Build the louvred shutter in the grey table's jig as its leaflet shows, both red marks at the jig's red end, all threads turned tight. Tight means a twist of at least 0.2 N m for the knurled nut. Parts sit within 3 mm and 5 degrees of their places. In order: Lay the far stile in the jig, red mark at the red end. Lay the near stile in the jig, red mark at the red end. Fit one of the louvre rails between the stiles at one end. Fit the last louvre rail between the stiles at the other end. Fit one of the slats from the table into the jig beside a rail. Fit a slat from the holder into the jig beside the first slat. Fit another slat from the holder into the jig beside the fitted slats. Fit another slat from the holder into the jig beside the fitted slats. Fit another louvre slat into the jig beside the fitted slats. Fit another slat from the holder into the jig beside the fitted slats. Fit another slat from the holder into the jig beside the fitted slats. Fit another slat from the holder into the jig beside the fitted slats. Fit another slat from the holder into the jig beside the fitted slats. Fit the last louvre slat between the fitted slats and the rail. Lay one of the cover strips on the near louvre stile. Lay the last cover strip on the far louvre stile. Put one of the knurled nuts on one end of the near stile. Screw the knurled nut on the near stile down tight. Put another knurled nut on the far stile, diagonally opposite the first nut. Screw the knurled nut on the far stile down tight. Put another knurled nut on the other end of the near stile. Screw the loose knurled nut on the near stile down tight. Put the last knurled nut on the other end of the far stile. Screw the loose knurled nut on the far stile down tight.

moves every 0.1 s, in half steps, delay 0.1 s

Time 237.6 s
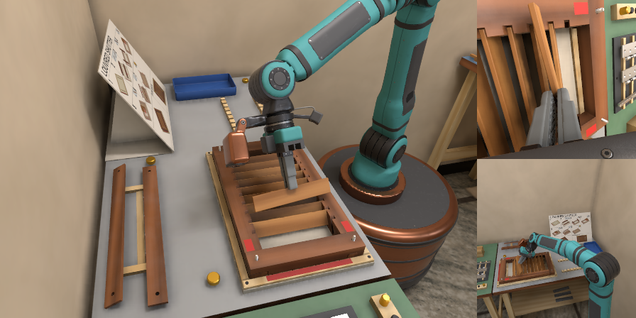C538 R534633386520579442525439425005

R500520454493512500500
R503512479
hold
R501500502
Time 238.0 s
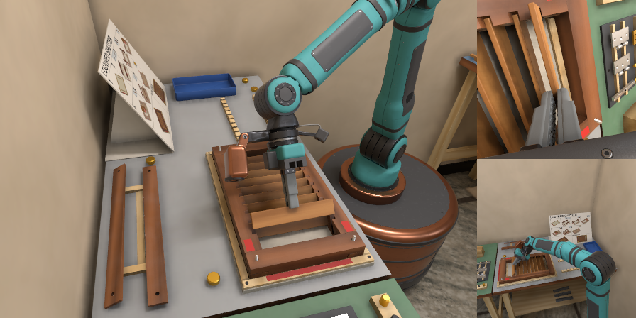C538 R534636378516577438519436426005

hold
hold
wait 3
R501496504
hold
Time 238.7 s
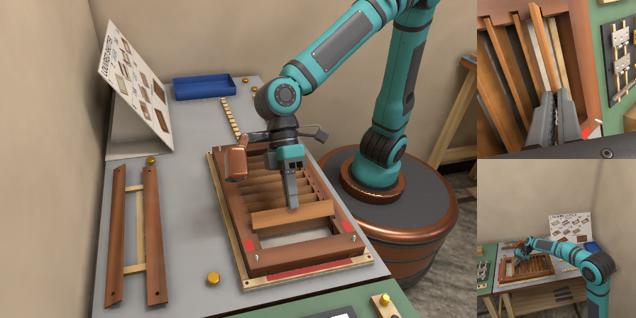C538 R534636378516577438519436426005

hold
R501496502
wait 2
R499496503499502503500
R498494504499506506500
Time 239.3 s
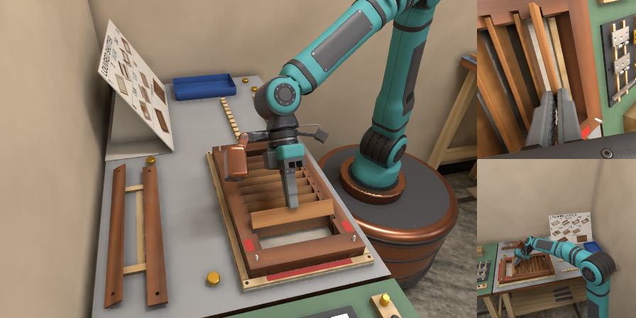C538 R534636378516577438519436426005

R499496503
R502500499
R503502498
R506502498
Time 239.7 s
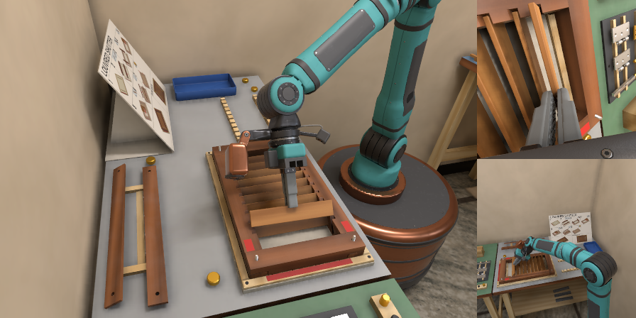C538 R533636378512577437519436426005

R506502498500498500500
R505504497499496498500
R502508492501496497500
R501512490501496497500
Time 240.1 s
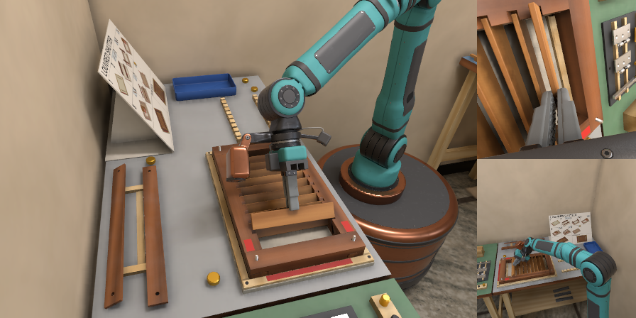C538 R534637377513577437519436426005

R503514486501498497500
R504516485
R507516486
R505516487
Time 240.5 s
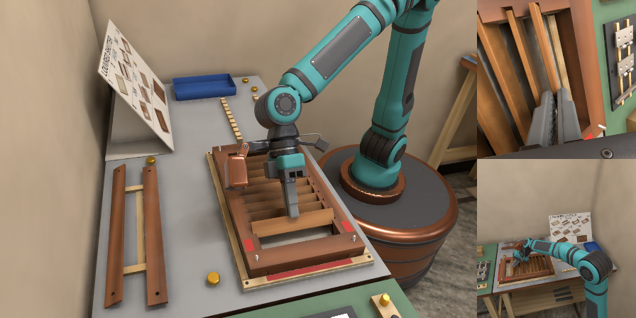C538 R534640375516577438519436426005

R505514489
R502510492
R503506493
R502504496
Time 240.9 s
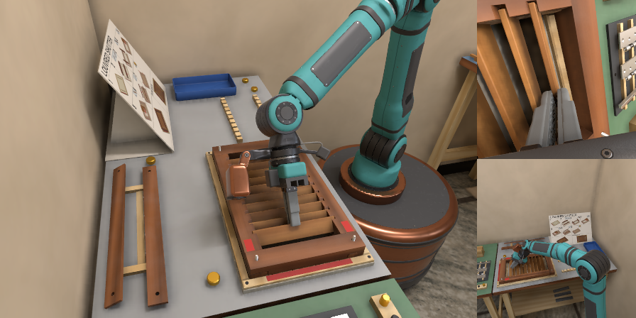C538 R535644372516577438519436426005

hold
hold
R503498501500500500510
R503498501500500500505
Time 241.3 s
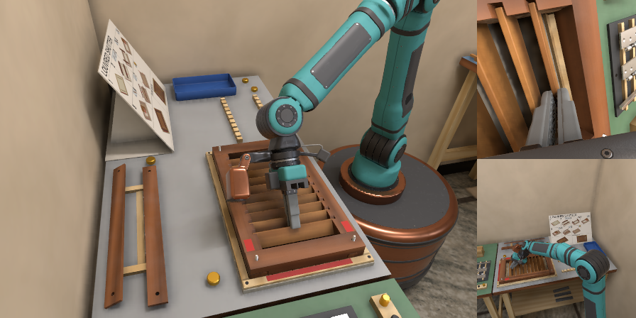C538 R535644371516576437519436426005

hold
hold
R501494504
R498486511
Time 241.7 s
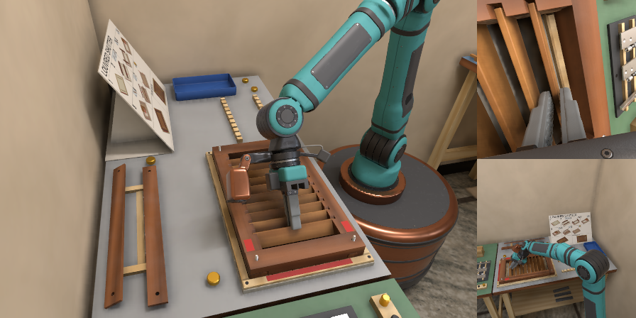C538 R535645371516576438519436426010

R496474519
R492458532
R485448542501502502500
R466450540506514501500
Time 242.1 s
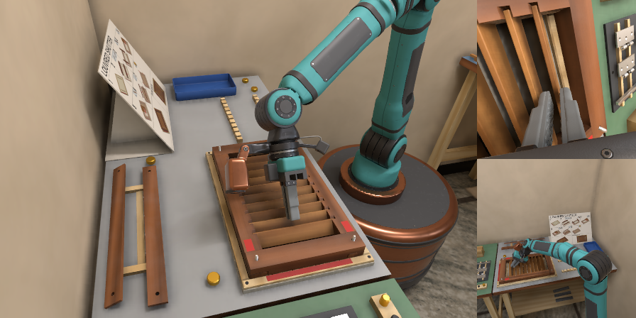C538 R534640375516576437519436426010

R447458528511526502500
R424474515518540502500
R410484505523550502507
R405490501524554500500
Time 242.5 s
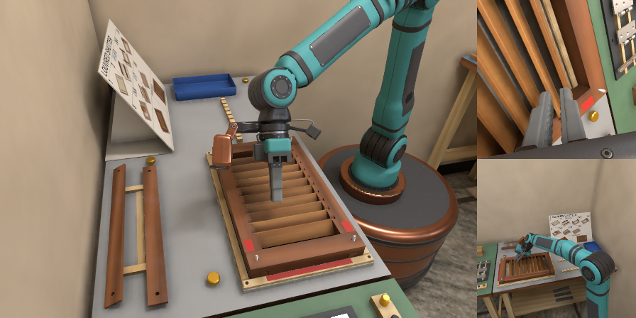C538 R523633380504582442505442419013

R403490500525556498508
R405494501525556498500
R405496501525556495508
R406502503524556493500
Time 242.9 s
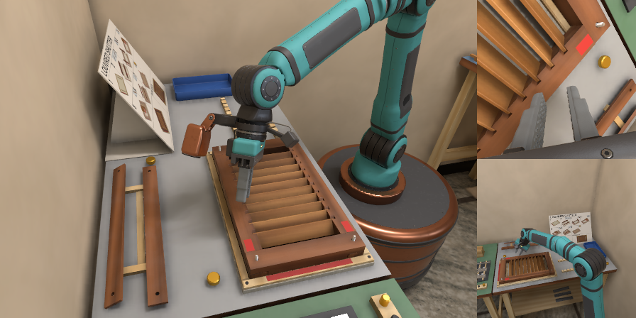C538 R505632380488590458473456414032

R406504503522556490507
R407510502521556488500
R409512501520556487508
R412518501519554485500
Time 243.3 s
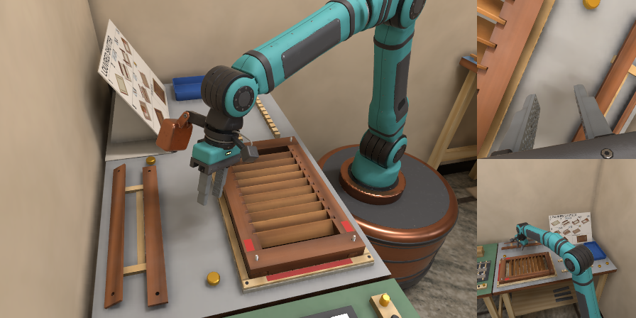C538 R487633380483596477441471425047

R413522500518554483500
R413524500517554482500
R415524499514554481500
R421522500511550481500
